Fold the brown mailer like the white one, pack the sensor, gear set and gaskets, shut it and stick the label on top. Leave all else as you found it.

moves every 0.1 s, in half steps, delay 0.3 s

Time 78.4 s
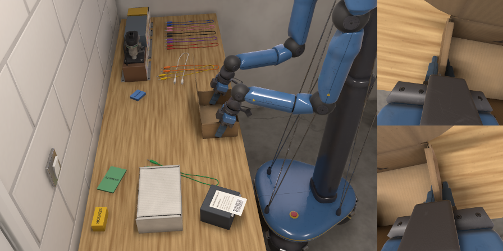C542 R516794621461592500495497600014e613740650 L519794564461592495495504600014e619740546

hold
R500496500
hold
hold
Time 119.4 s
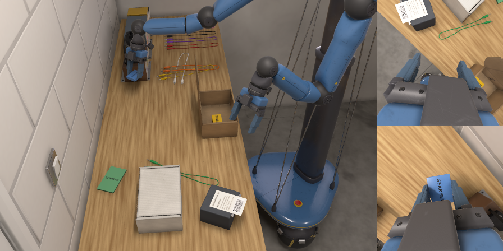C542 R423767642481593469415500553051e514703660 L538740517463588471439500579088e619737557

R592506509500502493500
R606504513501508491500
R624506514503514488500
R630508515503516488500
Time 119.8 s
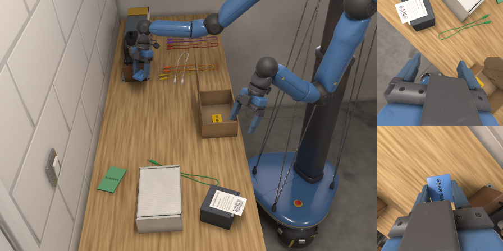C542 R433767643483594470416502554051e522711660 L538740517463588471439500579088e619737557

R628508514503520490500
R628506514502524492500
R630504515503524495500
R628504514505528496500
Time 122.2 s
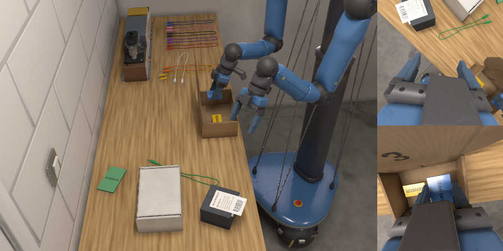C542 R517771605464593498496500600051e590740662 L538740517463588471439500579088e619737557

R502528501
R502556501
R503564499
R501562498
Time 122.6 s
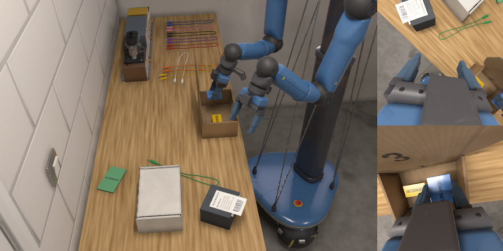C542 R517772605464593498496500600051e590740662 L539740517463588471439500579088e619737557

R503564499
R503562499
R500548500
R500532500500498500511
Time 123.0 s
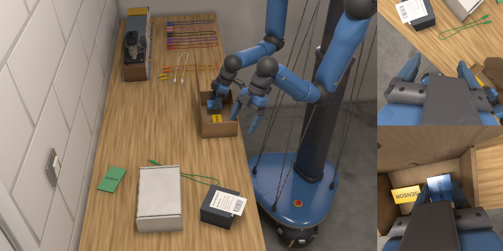C542 R517786605464593499496500600051e592739664 L539740517463588471439500579088e619737557

R502516501
R502504501
hold
hold
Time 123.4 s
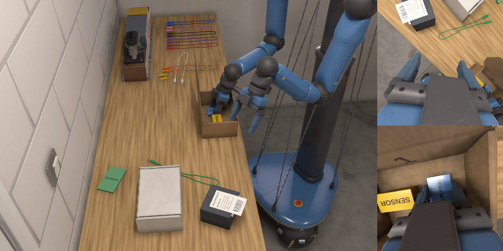C542 R517796605464593498495500600051e592739664 L538740517463588471439500579088e619737557

R500500500
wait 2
R500446500 L530490455498498503506
R500392500 L561478410496494507500
R501374498 L574474395494486510500
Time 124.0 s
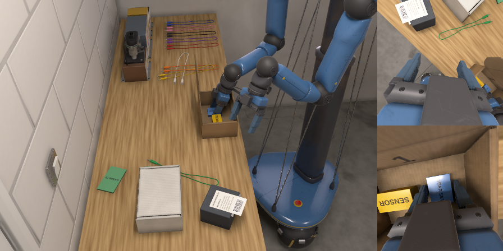C542 R517796605464593498495500600062e593739664 L539740517463588471439500579088e619737557

R501380498500498500500 L575476393493480512500
R503408506500484500500 L574476395492472509500
R507440516501468498500 L573474397493466508500
R509460528501460498500 L573474397496462507500
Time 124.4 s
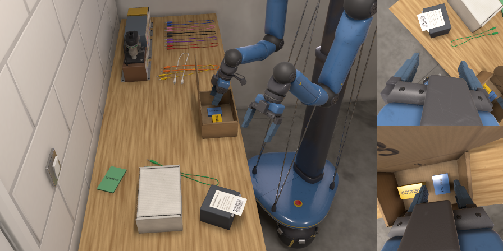C542 R517775605464593498494500600062e592740663 L551735498460585466433498574094e624737554

R513470533501458498500 L574476395497458505500
R510482522501474498500 L577476394500452504500
L580476394501448505500
L579476395504446505500
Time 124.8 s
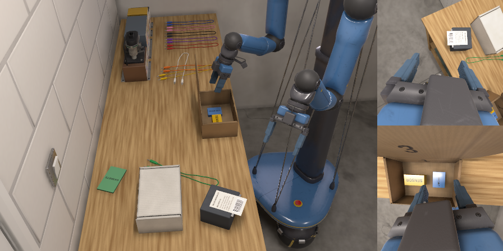C542 R519762609467594489470500595062e592739663 L568730475465581453416496555094e626737548

L579478395507442504500
L580478398507438504500
L580476401509434505500
L582476402511432504500
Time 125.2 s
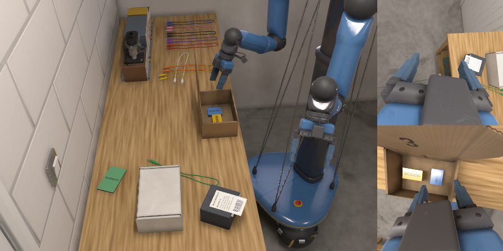C542 R520760611468594487463500593062e594739665 L585725451483582445402491518094e624733536

L581476404513430505500
L578476404513426505500
L576478408514424504500
L569480420515430502500
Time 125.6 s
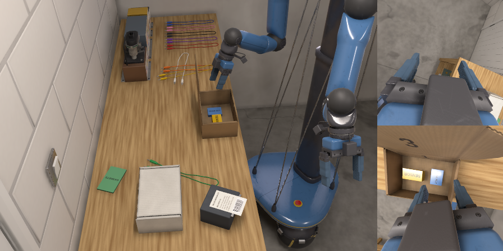C542 R520760611468594487463500593062e594739664 L603721429507586450406488468094e622724518

L559480430515438502500
L551482439512448503500
L543484449509462501500
L536486454505472499500
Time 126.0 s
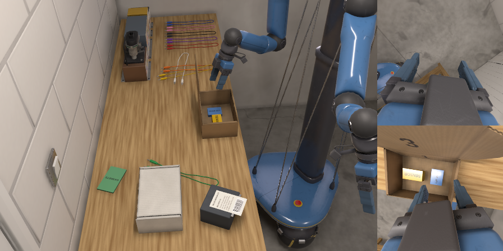C542 R520760610468594487463500593062e594739664 L619717410527591470437493423094e622705497

L533486454504476500500
L523490467503484499500
L508494486500494500500
hold
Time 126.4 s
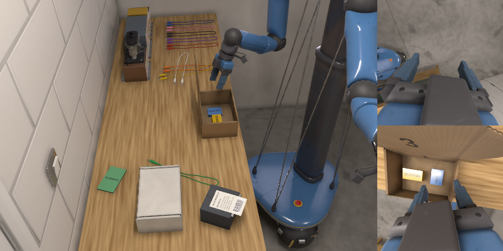C542 R520760611468594487463500593062e594739664 L629714398533593485461499408094e624684483

hold
hold
hold
hold
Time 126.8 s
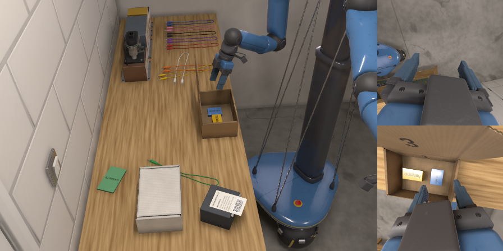C542 R520760611468594487463500593062e594739664 L631713395534593488466500406094e626674479

B499502496
B498506489
B498509482
B497513476
B496516470
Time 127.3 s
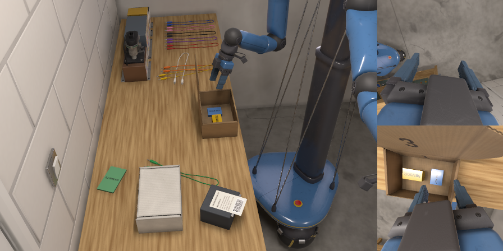C542 R520760611468594487464500593062e595739664 L631713395534593488466500406094e625674479

B495520463
B494523457
B493526452
B493528446
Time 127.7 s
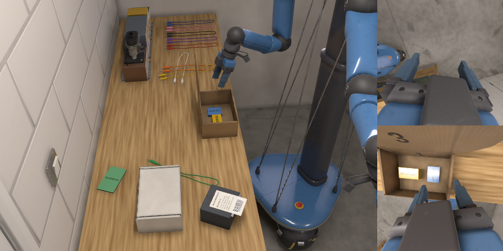C542 R524760615467594490470500596062e602739663 L618713392533593485459500409094e619674476

B493531441
B492533437
B492536433
B492538429
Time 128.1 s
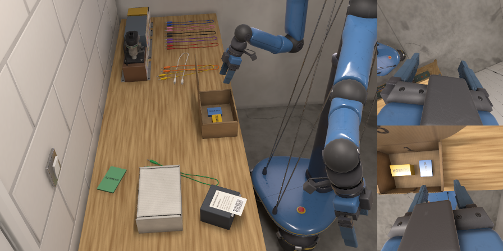C542 R532760623466594495485500599062e616739658 L592713388530593480446500416094e605674471

B491540425
B491540423
B491541421
B491543420
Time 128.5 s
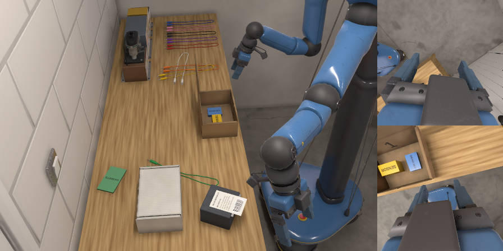C542 R545760631466594502506500600062e634739648 L554712389525593474429500429094e584674467

B491543419
B491543418
B491543418
B490543420
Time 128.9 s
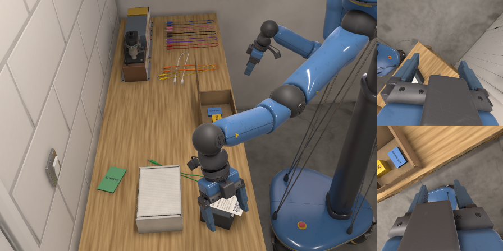C542 R562760637467594510530500595062e653739632 L512713400518593469414500449094e560674469

B491542421
B491541423
B491540425
B491538429
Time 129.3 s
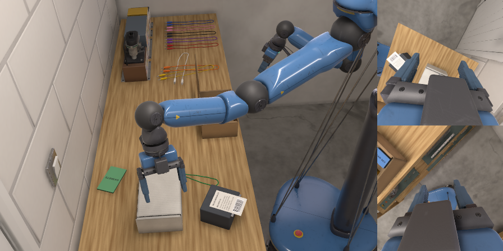C542 R580760639471594518553500585062e667739611 L472713422510593465404500472094e536674476

B492536432
B493533436
B493531440
B493529445
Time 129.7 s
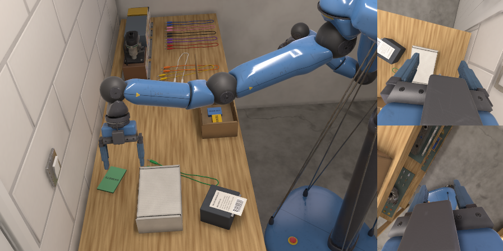C542 R597760636476594524572500570062e675739589 L441713450502593464400500495094e516674488

B493526451
B494522457
B495519463
B496517469
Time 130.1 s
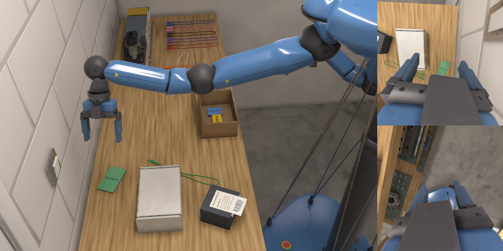C542 R610760632481594528583500555062e678739570 L422713479495593464401500514094e503674502

B496513475
B497509481
L502498501 B498506489
B499503496
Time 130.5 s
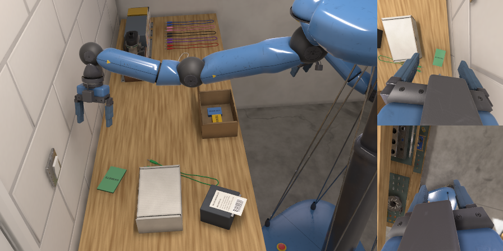C542 R617760627485594531589500545062e677739558 L412713498491593465403500526094e496674511

hold
hold
hold
hold
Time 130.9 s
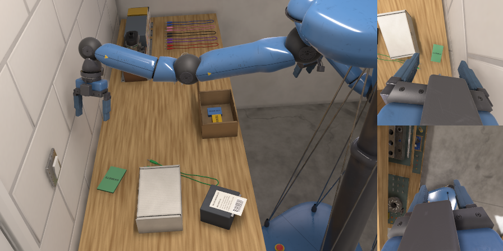C542 R620760626486594531591500541062e677739554 L410713504489593466404500530094e494674514

hold
hold
hold
hold
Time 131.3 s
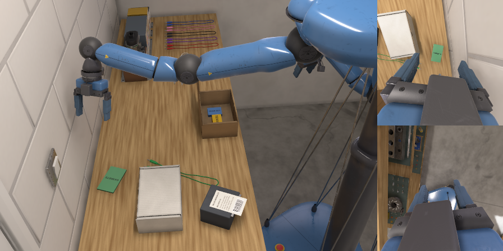C542 R620760626486594531591500541062e677739554 L410713504489593466404500529094e494674514

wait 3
R500500500 L500500500
R500506500e500506500 L500506500e500506500
R500514500e500516500 L500514500e500516500
R501524498e500526500 L500522500e500526500
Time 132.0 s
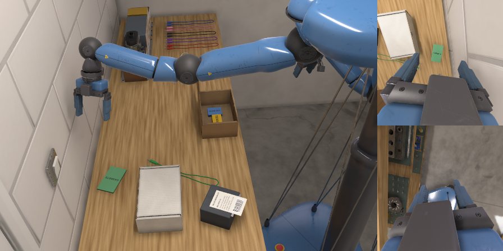C542 R620760626486594531591500541062e677739554 L410713504489593466404500529094e494674514

R500530500e500532500 L500530500e500532500
R500538500e500536500 L500538500e500538500
R500546500e501540498 L500546500e500542500
R500552500e505542496 L501552498e503546499
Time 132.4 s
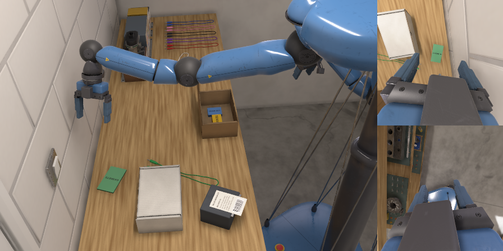C542 R620764626486594531591500541062e677743554 L410716504489593466404500530094e494678514

R500546500e501540498 L501546498e500544500
R500538500e500540500 L500538500e500540500
R500536500e500540500 L500536500e500538500
R502538501e500540500 L502538501e500540500
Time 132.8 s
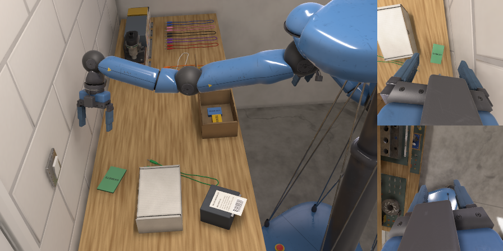C542 R620774626486594531591500541062e678751554 L410726504489593466404500529094e494687514

R502540501e500540500 L500540500e500542500
R500538500e500540500 L500538500e500540500
R500540500e500540500 L500538500e500540500
R500538500e500540500 L500538500e500540500
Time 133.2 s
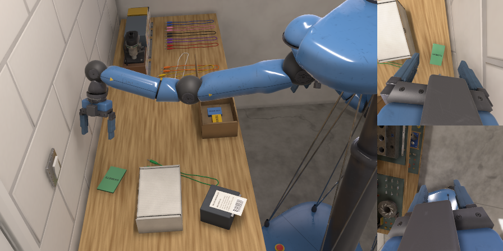C542 R620783626486594531591500541062e678760554 L410735504489593466404500529094e494696514

R501540498e500540500 L500540500e500540500
R500538500e500540500 L500538500e500540500
R500540500e500540500 L500540500e500542500
R500538500e500540500 L500538500e500540500
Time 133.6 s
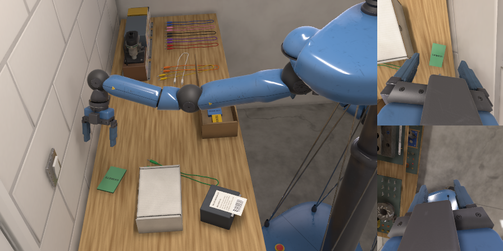C542 R620792626486594531591500541062e678769554 L410744504489593466404500529094e494705514

R501540498e500540500 L501540498e500542500
R500542500e500540500 L501540498e500542500
R500538500e500540500 L500538500e500540500
R500536500e499540502 L500536500e500538500
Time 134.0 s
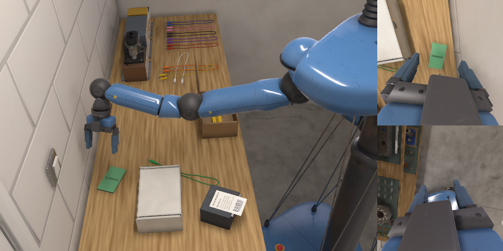C542 R620801626486594531591500541062e678778554 L410753504489593466404500529094e494714514

R500540500e500540500 L502540501e500542500
R500540500e500540500 L502540501e500542500
R500540500e500540500 L500540500e500540500
R500538500e500540500 L500538500e500538500
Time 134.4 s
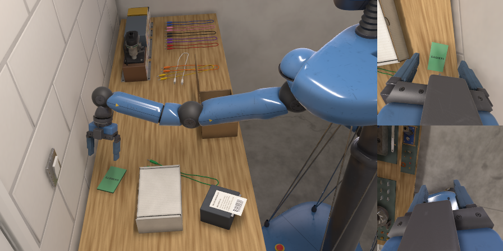C542 R620810626486594531591500541062e678787554 L410762504489593466404500529094e494723514

R502536501e500540500 L500536500e500538500
R502538501e500540500 L500538500e500540500
R501538498e500540500 L500538500e500540500
R501532498e498540503 L500532500e500538500
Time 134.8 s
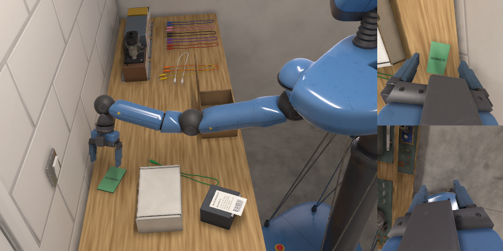C542 R620819626486594531591500541062e678796554 L410772504489593466404500529094e494732514

R500522500e495534504 L501522498e498530499
R500514500e498520503 L501512498e500518500
hold
hold
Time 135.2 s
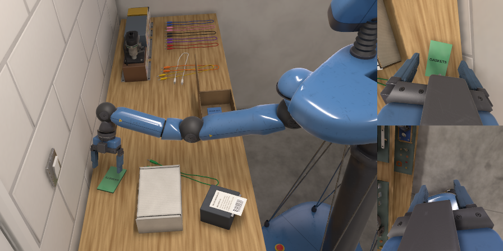C542 R620827626486594531591500541062e677805554 L410780504489593466404500529094e494741514

hold
hold
L500524504500500500497
L500548507500502500500
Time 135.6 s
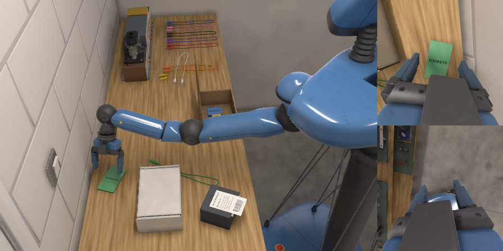C542 R620829626486594531591500541062e677808554 L410781504489593466404500529094e494743514

L500556507
L500552507500502500500
L500544504500502500497
L501534503
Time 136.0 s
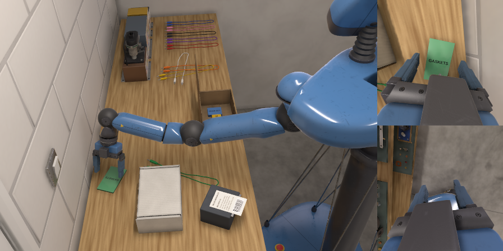C542 R620829626486594531591500541062e677808554 L410788505489593466405500530091e494745514

L502520501
hold
hold
L500502500500500500497
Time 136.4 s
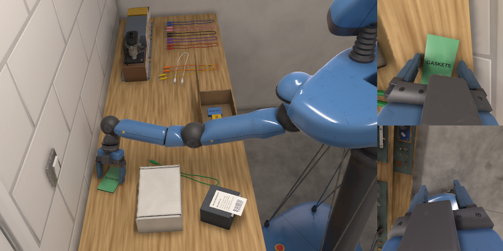C542 R620829626486594531591500541062e677808554 L410797506489593466405500531087e495748515

hold
L500502500500500500497
hold
L500502500500500500497
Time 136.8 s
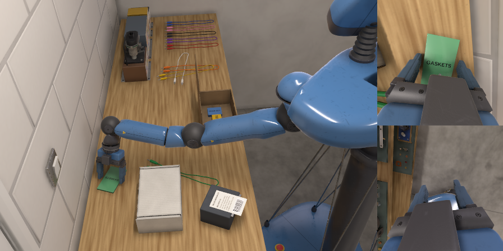C542 R620829626486594531591500541062e677808554 L410797506489593466405500531085e496748515

hold
L500502500500500500497
hold
L498502499500500500497
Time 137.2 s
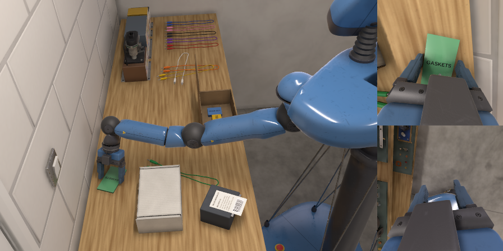C542 R620829626486594531591500541062e677808554 L410797506489593466405500531079e496748515

hold
L500502500500500500497
hold
L500500500500500500497
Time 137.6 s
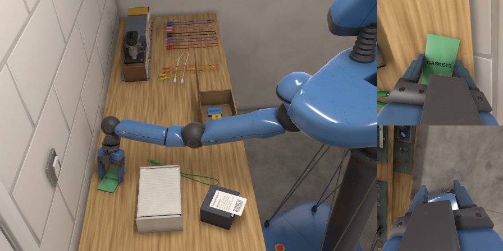C542 R620829626486594531591500541062e677808554 L410797506489593466405500531073e495748515

L501490498
L501480498
L500484500
L500492500
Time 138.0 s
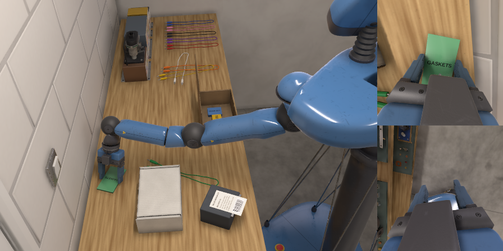C542 R620829626486594531591500541062e677808554 L410797506489593466405500531071e496748515

hold
hold
hold
R500496500 L500496500
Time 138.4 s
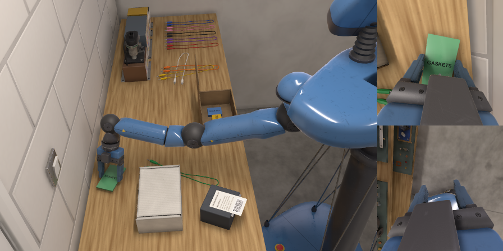C542 R620829626486594531591500541062e677808554 L410794506489593466405500531070e495748515

R500488500e500488500 L500488500e498486499
R500480500e500478500 L500478500e498476499
R500472500e501470498 L500472500e500470500
R503466499e501464498 L503466499e500464500
R500458500e500460500 L502458501e500458500
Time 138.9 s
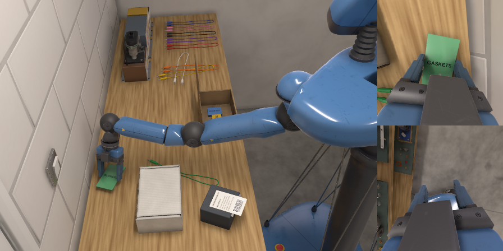C542 R620827626486594531591500541062e677807554 L410792506489593466405500531070e495747515

R500454500e499460502 L500452500e498456499
R500450500e495460504 L500450500e498456499
R500452500e498460503 L501452498e498458499
R500458500e500460500 L500458500e500458500
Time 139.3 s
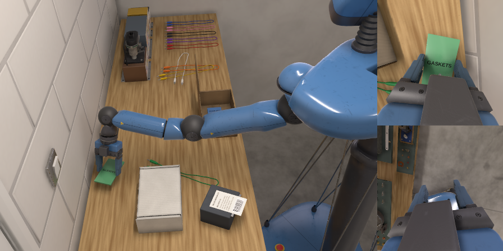C542 R620819626486594531591500541062e677799554 L410784506489593466405500531070e495739515

R500460500e501460498 L500460500e500460500
R503460499e501460498 L500460500e500460500
R503460499e500460500 L502458501e500460500
R500462500e500460500 L502460501e500460500
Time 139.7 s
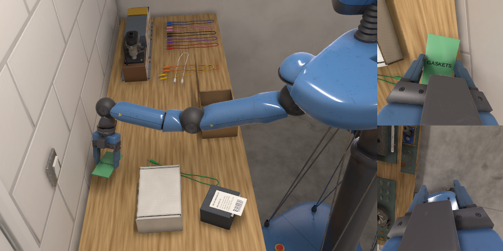C542 R620808626486594531591500541062e676790555 L410774506489593466405500531070e495729515

R500460500e500460500 L500460500e500458500
R500460500e500460500 L501460498e498458499
R500458500e500460500 L501458498e498458499
R500460500e500460500 L500460500e500458500
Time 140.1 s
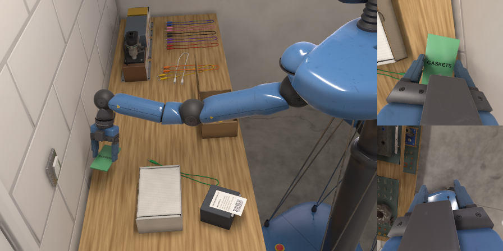C542 R620799626486594531591500541062e677781555 L410764506489593466405500531070e495720515

R500458500e500460500 L500458500e500458500
R500460500e500460500 L502458501e500460500
R500458500e500460500 L502458501e500460500
R501460498e501460498 L500460500e500458500
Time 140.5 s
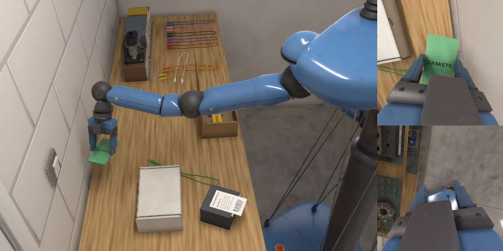C542 R620790626486594531591500541062e677772555 L410755506489593466405500531070e495711515

R500460500e500460500 L500458500e498458499
R500460500e500460500 L501458498e498460499
R502458501e500460500 L501458498e500458500
R502458501e500460500 L500460500e500458500
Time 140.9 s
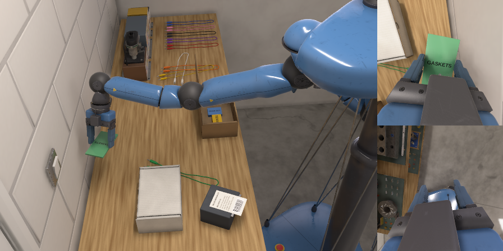C542 R620781626486594531591500541062e677763555 L410746506489593466405500531070e495702515

R500460500e500460500 L500460500e500460500
R500460500e500460500 L502458501e500460500
R500460500e501460498 L502458501e500458500
R501458498e500460500 L500458500e500458500
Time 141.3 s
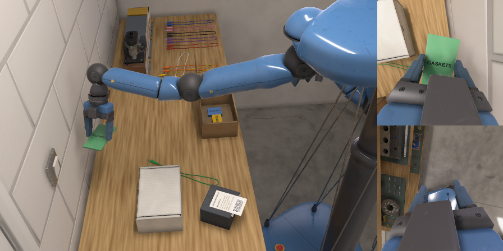C542 R620772626486594531591500541062e676754555 L410737506489593466405500531070e495693515

R501460498e500460500 L500460500e498460499
R500462500e501460498 L501462498e500460500
R500464500e501458498 L501464498e501460498
R500468500e505458496 L500468500e500460500
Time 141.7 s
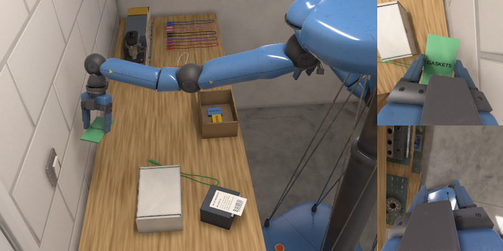C542 R620763626486594531591500541062e676745555 L410728506489593466405500531070e495683515

R500474500e505466496 L502474501e500466500
R500482500e501480498 L502482501e500480500
Re500492500
L500496500
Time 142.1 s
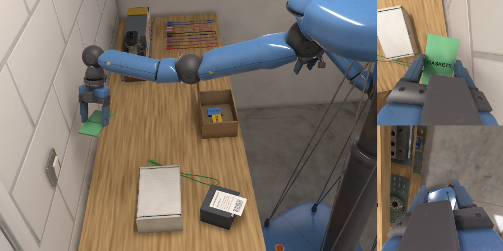C542 R620755626486594531591500541062e677735554 L410720506489593466405500531070e495675515

R500498500
hold
hold
L520508502501502503500
L538518506500504507500
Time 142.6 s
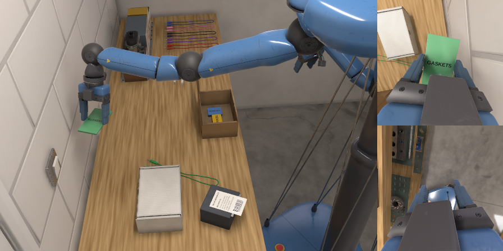C542 R620754626486594531591500541062e677732554 L410719506489593466405500531070e495672515

L547524506499506509500
L553526508501508510500
L567534511500510512500
L579538511498512515500
